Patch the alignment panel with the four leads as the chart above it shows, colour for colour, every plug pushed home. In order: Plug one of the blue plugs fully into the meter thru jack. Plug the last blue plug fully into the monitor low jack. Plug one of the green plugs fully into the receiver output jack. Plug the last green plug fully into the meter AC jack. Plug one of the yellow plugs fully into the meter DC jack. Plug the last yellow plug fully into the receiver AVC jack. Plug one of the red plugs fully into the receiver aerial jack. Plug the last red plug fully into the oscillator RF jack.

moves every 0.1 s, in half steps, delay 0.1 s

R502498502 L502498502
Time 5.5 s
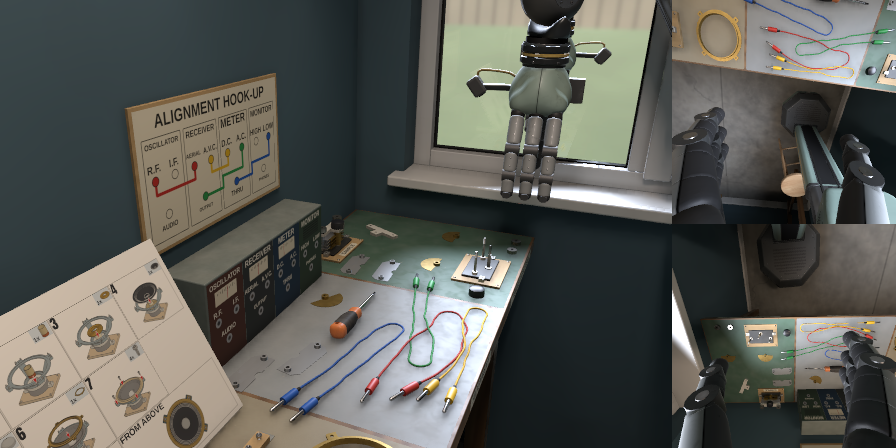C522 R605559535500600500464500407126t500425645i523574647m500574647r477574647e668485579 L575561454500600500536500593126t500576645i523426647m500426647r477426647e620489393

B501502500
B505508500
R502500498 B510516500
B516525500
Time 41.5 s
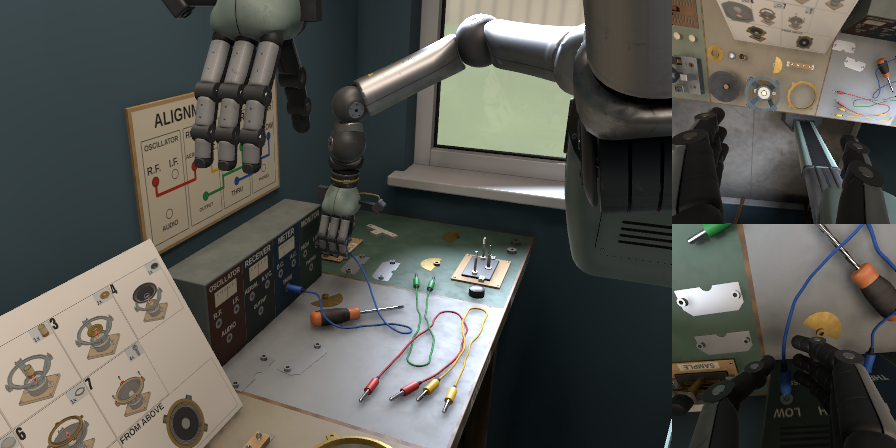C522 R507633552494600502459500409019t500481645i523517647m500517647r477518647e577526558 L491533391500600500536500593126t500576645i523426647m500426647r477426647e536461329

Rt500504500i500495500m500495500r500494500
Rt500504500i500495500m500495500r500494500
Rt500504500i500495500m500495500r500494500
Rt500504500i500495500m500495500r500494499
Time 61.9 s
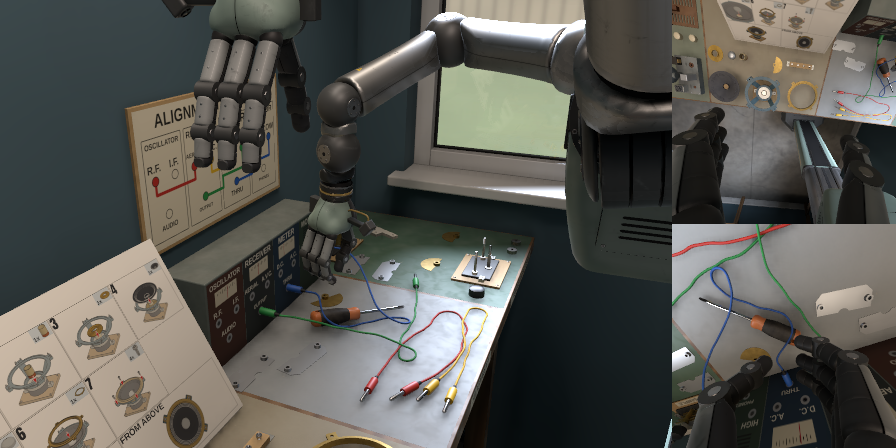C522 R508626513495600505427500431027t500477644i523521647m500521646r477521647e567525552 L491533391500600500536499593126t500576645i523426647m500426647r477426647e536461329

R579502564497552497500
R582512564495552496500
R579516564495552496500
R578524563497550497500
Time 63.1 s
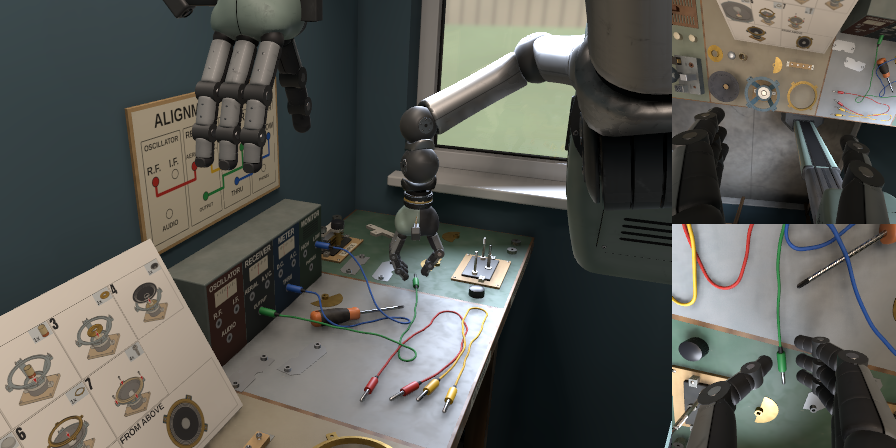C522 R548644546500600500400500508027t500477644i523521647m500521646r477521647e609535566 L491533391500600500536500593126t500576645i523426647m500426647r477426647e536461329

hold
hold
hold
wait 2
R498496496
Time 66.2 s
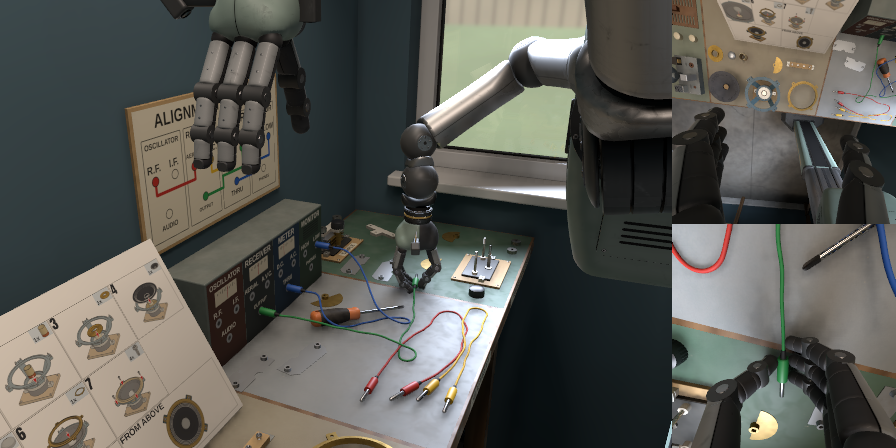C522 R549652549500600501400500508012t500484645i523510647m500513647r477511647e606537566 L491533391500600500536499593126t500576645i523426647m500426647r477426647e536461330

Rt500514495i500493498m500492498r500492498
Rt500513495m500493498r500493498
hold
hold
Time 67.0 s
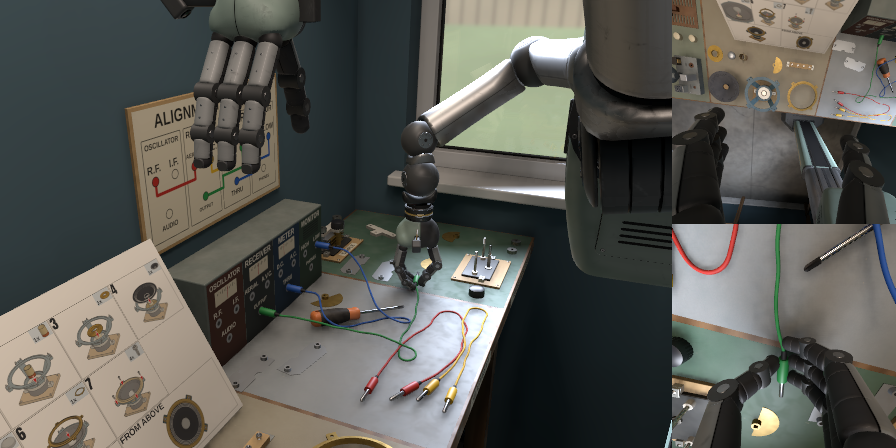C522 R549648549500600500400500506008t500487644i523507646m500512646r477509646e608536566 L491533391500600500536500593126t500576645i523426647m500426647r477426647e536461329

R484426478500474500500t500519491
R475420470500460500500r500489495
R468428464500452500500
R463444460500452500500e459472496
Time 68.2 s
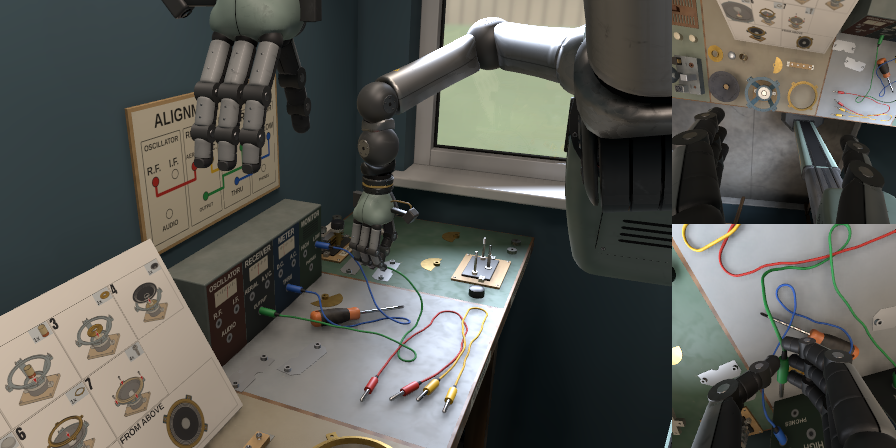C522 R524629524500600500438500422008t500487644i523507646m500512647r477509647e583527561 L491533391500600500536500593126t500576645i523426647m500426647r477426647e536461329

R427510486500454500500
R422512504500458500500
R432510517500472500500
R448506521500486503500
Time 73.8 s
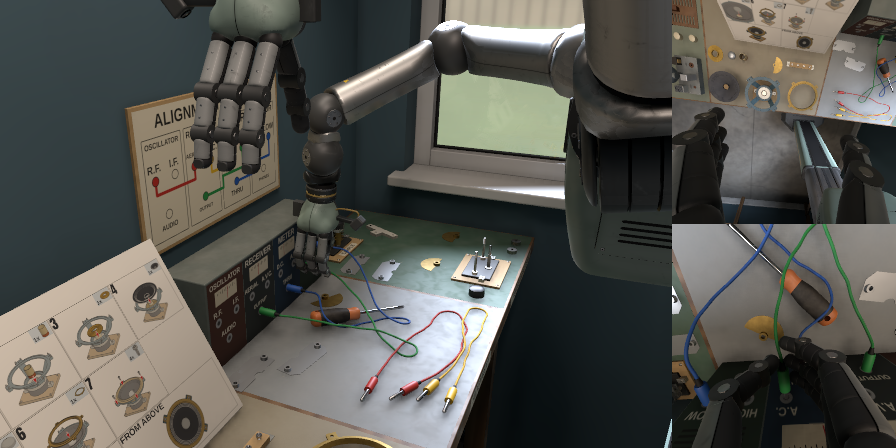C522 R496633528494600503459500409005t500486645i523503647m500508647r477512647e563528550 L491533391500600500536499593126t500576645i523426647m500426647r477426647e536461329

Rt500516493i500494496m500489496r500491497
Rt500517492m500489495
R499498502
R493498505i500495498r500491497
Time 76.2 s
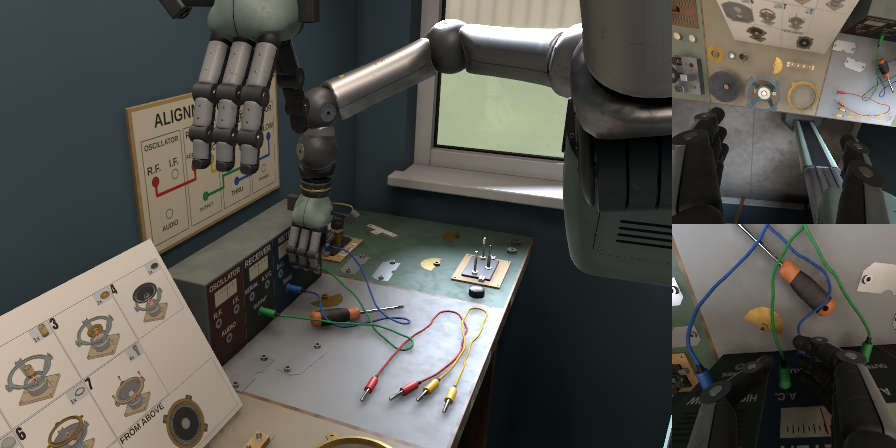C522 R495628528494600503459500409026t500477645i523521647m500521646r477521646e564526551 L491533391500600500536499593126t500576645i523426647m500426647r477426647e536461329

R570472439498480499500
R574482424498462499500
R572490417500452497500t500501500
R572496417498446496500
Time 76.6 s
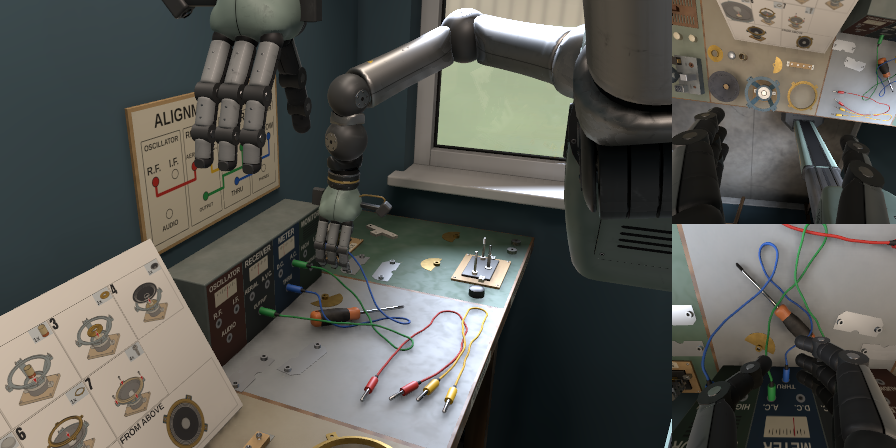C522 R509623516493600502473500404027t500477645i523521646m500521647r477521646e569523554 L491533391500600500536499593126t500576645i523426647m500426647r477426647e537462330

R569500415498440496500e488494495
R568502416500438497500e476494485
R565504419500438497500e470500479
R568510422501436496500e464506477
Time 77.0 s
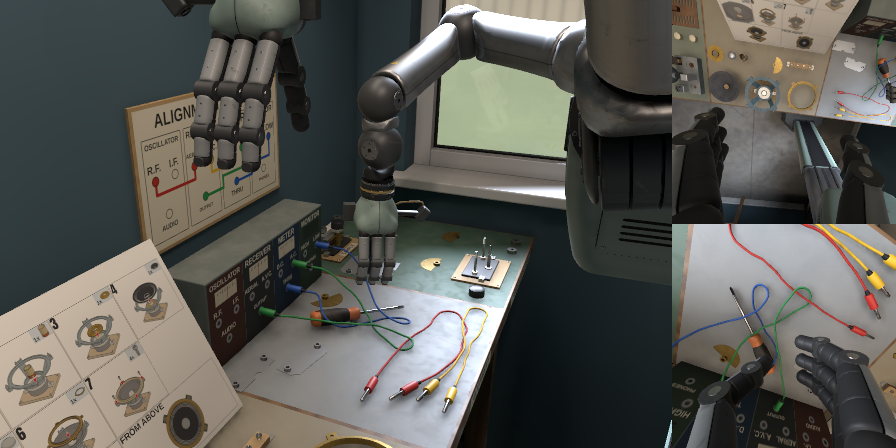C522 R523623498495600500516500401026t500478645i523521646m500521647r477521646e567521552 L491533391500600500536500593126t500576645i523426647m500426647r477426647e536461329

R564512423500438497500e455506466
R566520422500438497500
R564530421500438497500
R564540421501440498500
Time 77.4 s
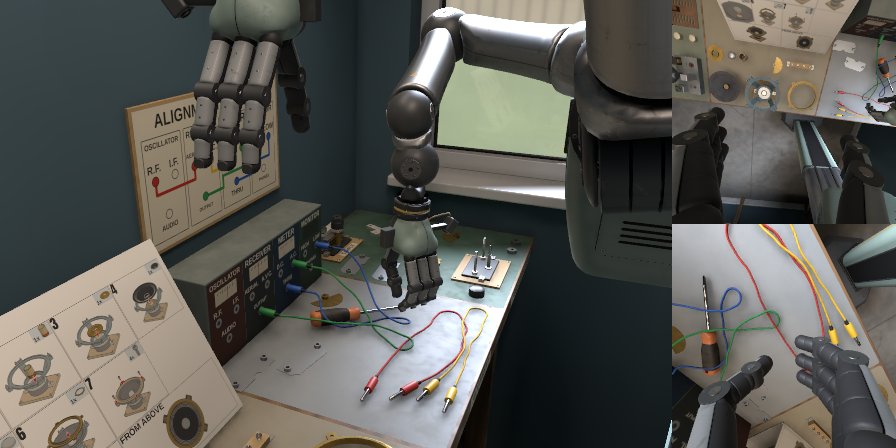C522 R538626481498600499560500420026t500478645i523521646m500521647r477521646e558523546 L491533391500600500536500593126t500576645i523426647m500426647r477426647e536461329

R563552425501444498500
R558556431501450498500
R549552441501464498500
R537544458500478500500
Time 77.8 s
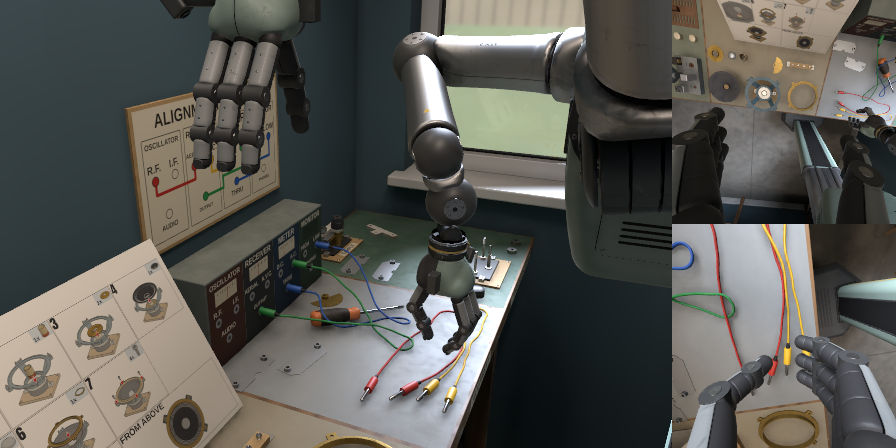C522 R552638463500600500589500455026t500478645i523521646m500521647r477521646e541537527 L491533391500600500536500593126t500576645i523426647m500426647r477426647e536461329

R525532474
R515520486500498500500e490516484
R508508494
hold
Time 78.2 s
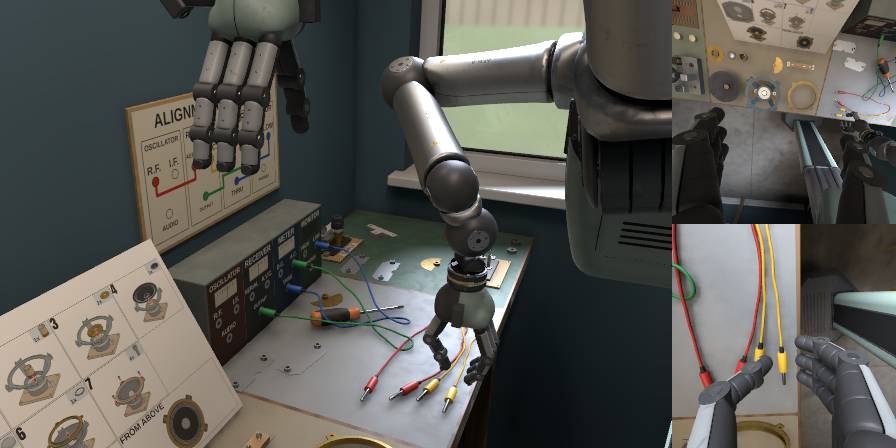C522 R556644458500600500592500461026t500478645i523521646m500521647r477521646e539542522 L491533390500600500536499593126t500576645i523426647m500426647r477426647e536461329

hold
hold
hold
R497508492
R490518481
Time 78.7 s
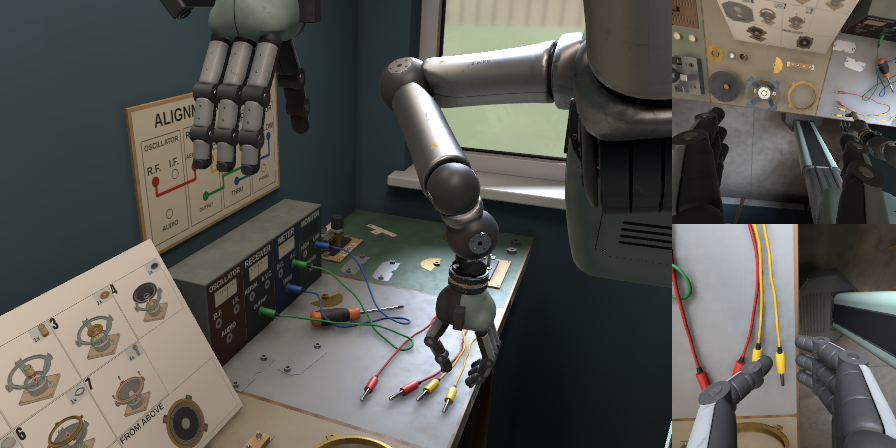C522 R556645457500600500592500461026t500478645i523521646m500521647r477521646e538543521 L491533391500600500536499593126t500576645i523426647m500426647r477426647e536461329

R493530483500502500500
R498534493
R503530500
R502520501
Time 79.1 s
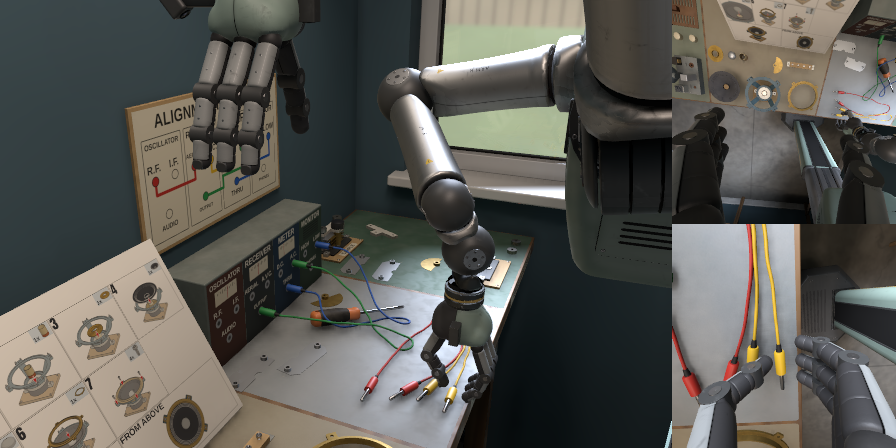C522 R555651454500600500592500460026t500478645i523521646m500521647r477521646e538548519 L491533390500600500536499593126t500576645i523426647m500426647r477426647e536461329

R503512503
hold
R502506501t500499500
hold
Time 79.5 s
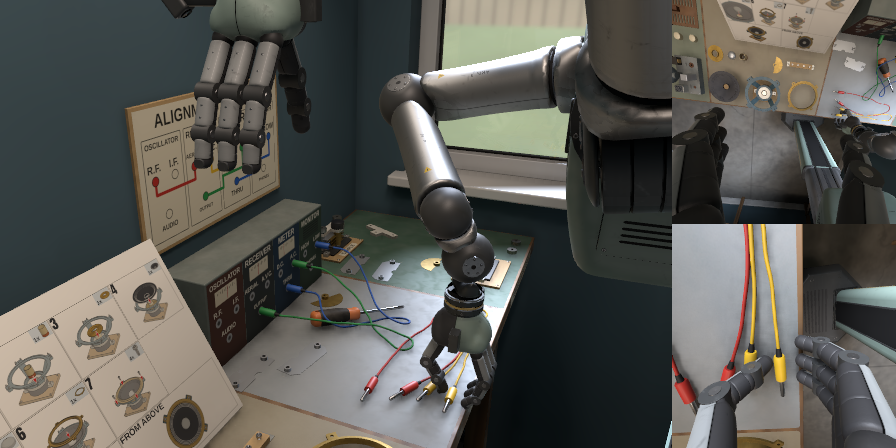C522 R555653454500600500592500460026t500478645i523521646m500521646r477521646e538549519 L491533390500600500536499593126t500576645i523426647m500426647r477426647e536461329

Rt500501500i500499500m500499500r500499500
Rt500504500i500496500m500496500r500496500
hold
Ri500496500
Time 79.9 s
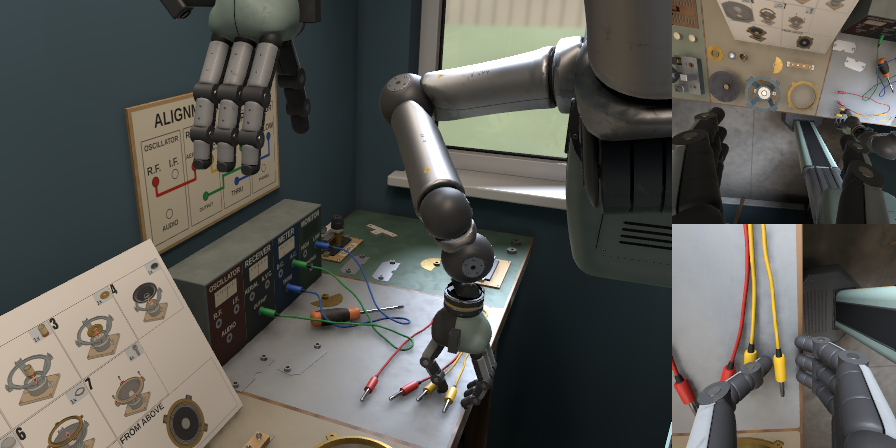C522 R555653454500600500592500460026t500478644i523521646m500521646r477520646e538549519 L491533391500600500536499593126t500576645i523426647m500426647r477426647e536461329

Rt500504500i500496500m500496500r500496500
Ri500496500m500496500
Rt500504500i500496500m500496500r500496500
Rt500504500i500496500m500496500r500496500
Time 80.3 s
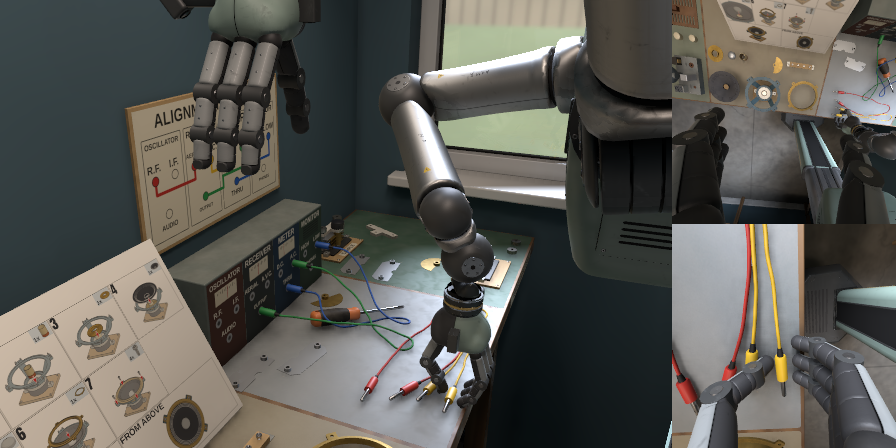C522 R555653455500600500592500460020t500479645i523516646m500517646r477516646e538549519 L491533391500600500536499593126t500576645i523426647m500426647r477426647e536461329

Rt500504500i500496500m500496500r500496500
R506506500t500504500i500496500m500496500r500496500
Rt500505500
Rm500498500
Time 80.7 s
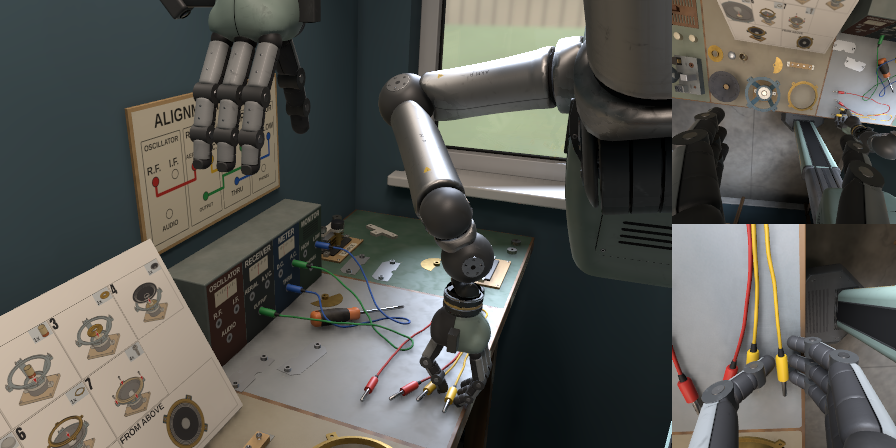C522 R554653455499600500592501460014t500481645i523512646m500512646r477511646e538549518 L491533391500600500536499593126t500576645i523426647m500426647r477426647e536461329

Rt500505500
Rt500505500
Rt500502499r500501500
Rt500506497i500498499m500498499r500498499
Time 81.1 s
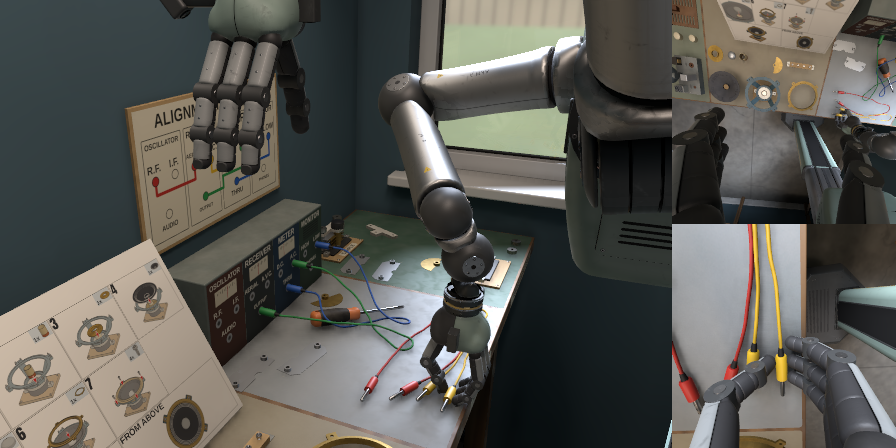C522 R554652455499600500592501460012t500481645i523511646m500511646r477510646e538549518 L491533391500600500536499593126t500576645i523426647m500426647r477426647e536461329

Rt500511495i500495498m500495498r500496498
Rt500514495i500494498m500494498r500494498
Rt500512496
hold
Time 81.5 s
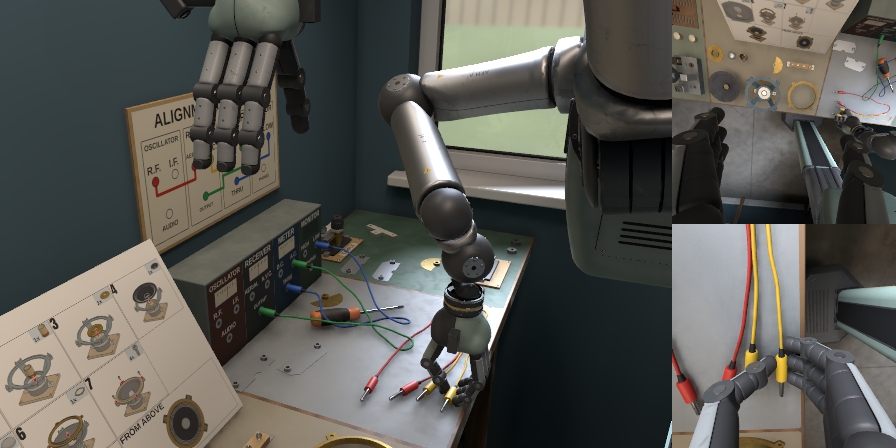C522 R554653455499600500592501460009t500484644i523507645m500510646r477508645e538549518 L491533390500600500536499593126t500576645i523426647m500426647r477426647e536461329

hold
R506492500t500517493i500494497m500492497r500493497
R504476501t500519492i500493497m500491497r500492497
R496456507500502500500m500490496
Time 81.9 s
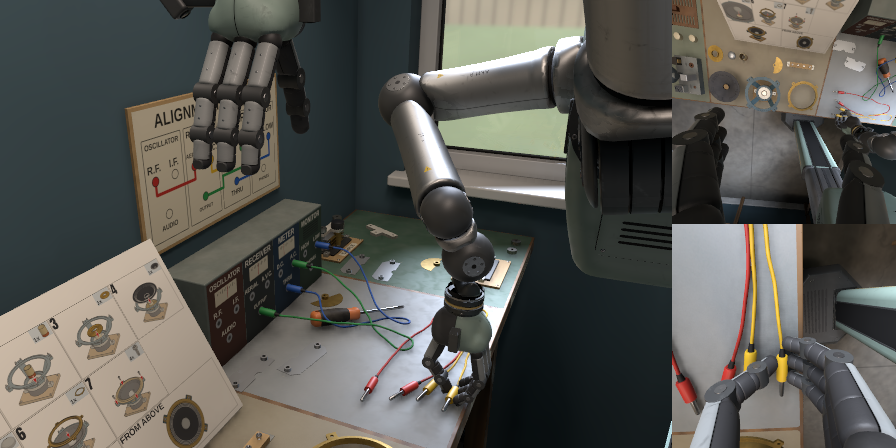C522 R555652454500600500592500460008t500485644i523507645m500511646r477509646e538549519 L491533391500600500536499593126t500576645i523426647m500426647r477426647e536461329

R490440515500506500500t500518492m500489496r500491496
R478428528500520500500e511434539
R467420543500534500500r500490496e525424556
R460428555500544500500e538430565
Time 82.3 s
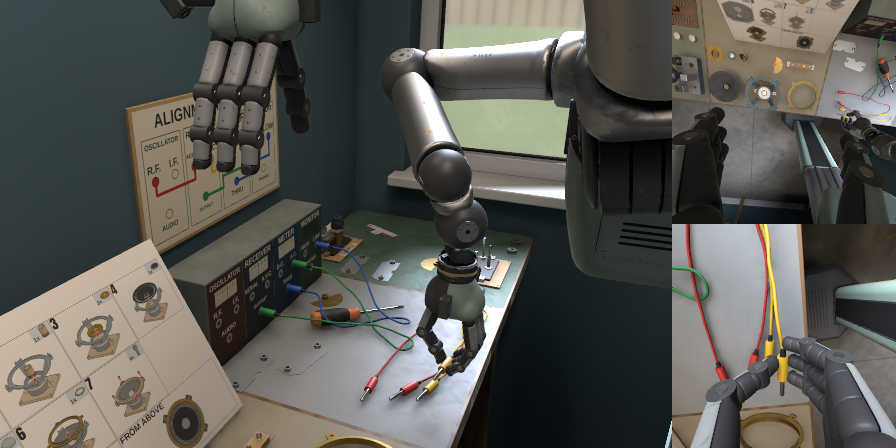C522 R551638459500600500587500451008t500486644i523507645m500511647r477509646e539538523 L491533390500600501536499593126t500576645i523426647m500426647r477426647e536461329

R453442563500548500500e550442568 Le496498502
R449460567500550500500
R448476569500550500500
R449490567500550500500
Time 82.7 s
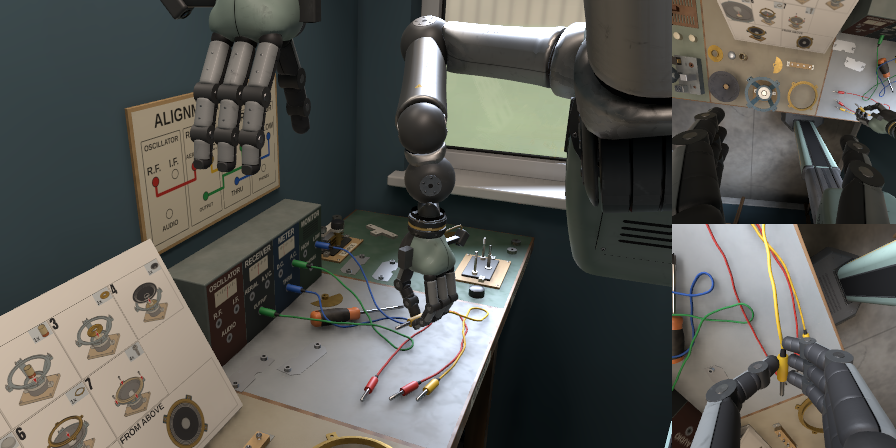C522 R539627474500600499560500420008t500486644i523507645m500511647r477509646e552525540 L491533391500600500536499593126t500576645i523426647m500426647r477426647e536461329

R449496567500550500500
R449502567502550501500
R449506564502550501500
R446508565502550501500e523502520
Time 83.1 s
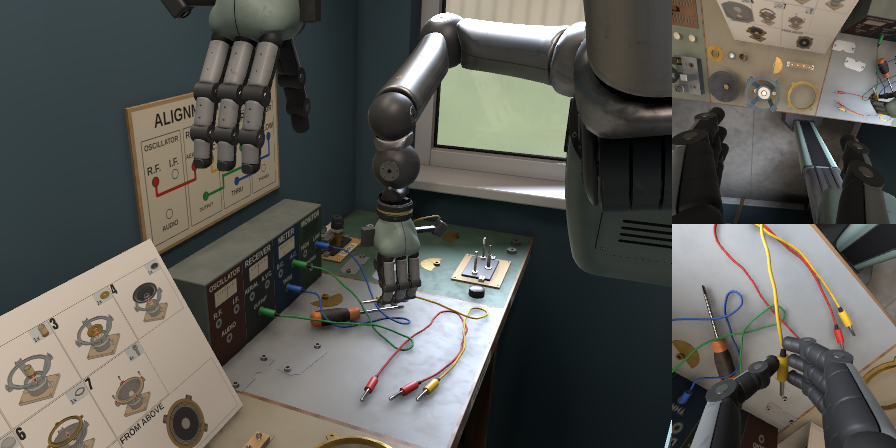C522 R527627489500600500526500403008t500486644i523507645m500511647r477509646e560525548 L491533391500600500536499593126t500576645i523426647m500426647r477426647e536461329

R442508566502550501500e517502514
R438510568502550501500e509506508
R432512565502548501500e500508503
R426512560500544500500e487512491
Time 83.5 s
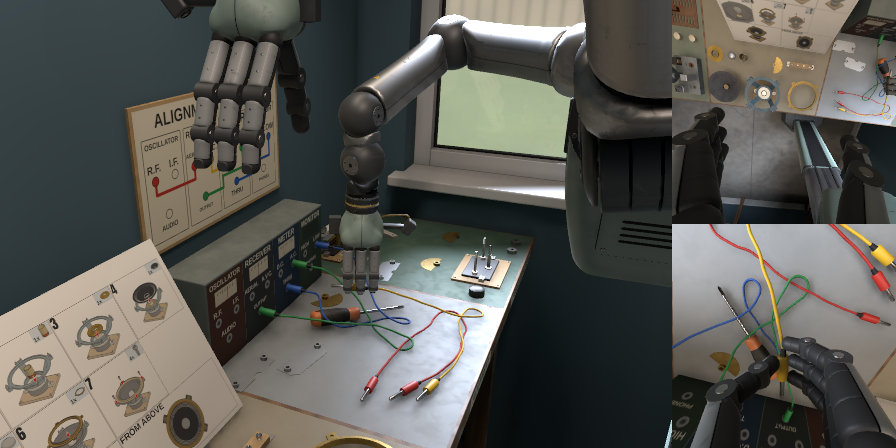C522 R513629504499600500489500401008t500486644i523507645m500511647r477509646e562526549 L491533391500600500536499593126t500576645i523426647m500426647r477426647e536461329

R423510552500536500500e476510485
R432508539502522501500e472508481
R445506526e472506478
R468504515502502501500
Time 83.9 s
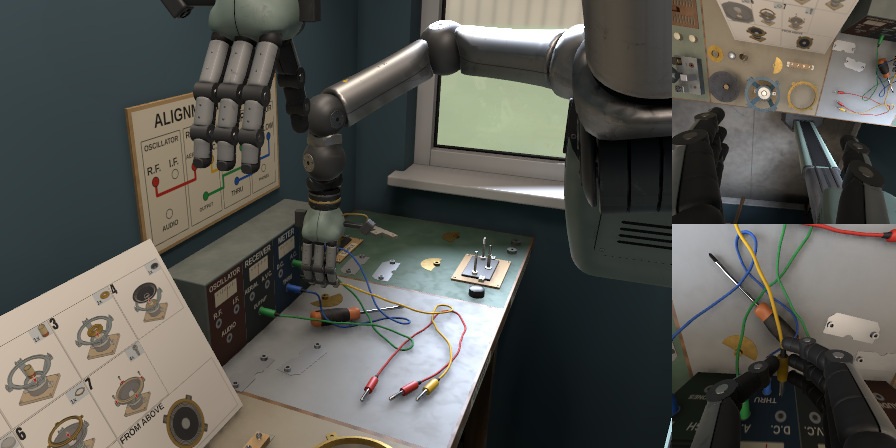C522 R498632513500600500471500404008t500486644i523507645m500511647r477509646e557528545 L491533391500600500536500593126t500576645i523426647m500426647r477426647e536461329

R483500507
R495500503
hold
hold
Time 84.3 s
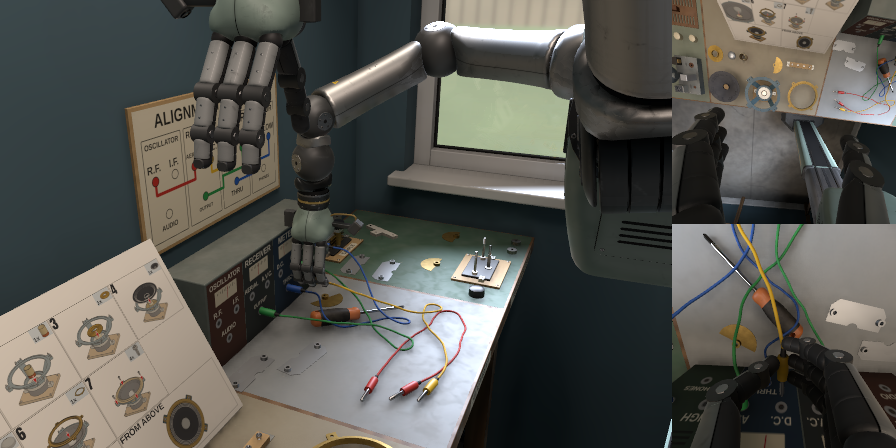C522 R495632514499600501471500404008t500486644i523507645m500511647r477509646e555529544 L491533391500600500536499593126t500576645i523426647m500426647r477426647e536461329

hold
hold
R496498502
R489498504
R488498505499500502500
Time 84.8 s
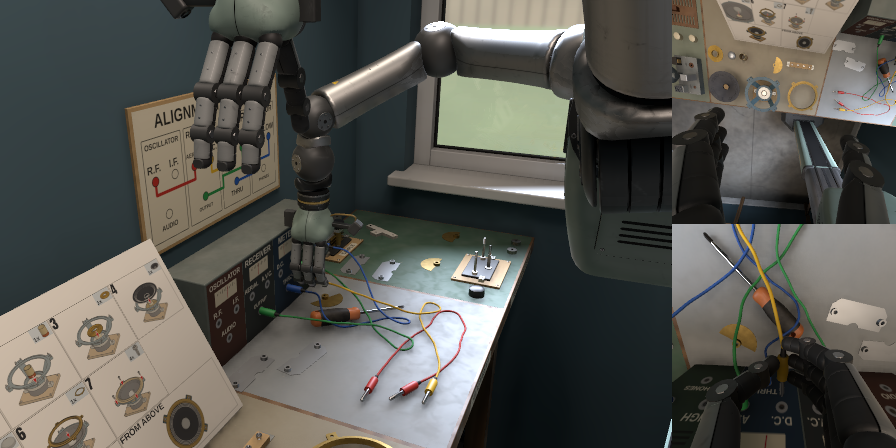C522 R494632514499600501471500404008t500486644i523507645m500511647r477509646e555529543 L491533391500600500536499593126t500576645i523426647m500426647r477426647e536461329

R488498505
R490498505
R490498505
R490498505
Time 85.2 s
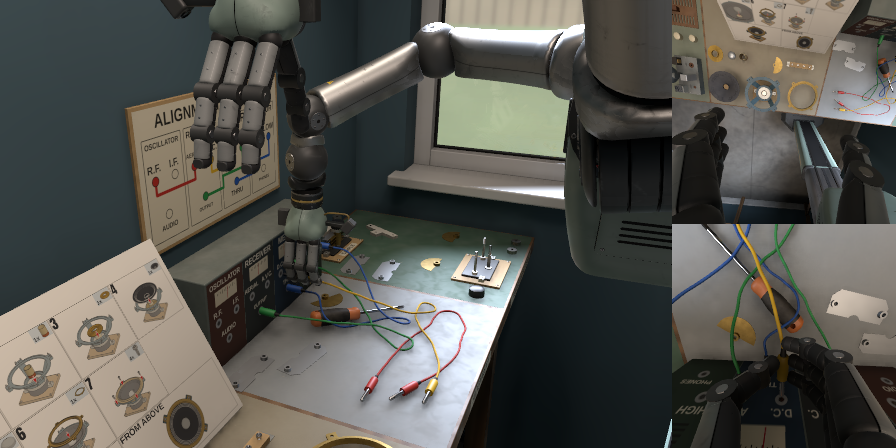C522 R491632516499600500471500404008t500486644i523507645m500511647r477509646e554529542 L491533391500600500536500593126t500576645i523426647m500426647r477426647e536461329

R489498504
R489500506
R489500506
R488498505
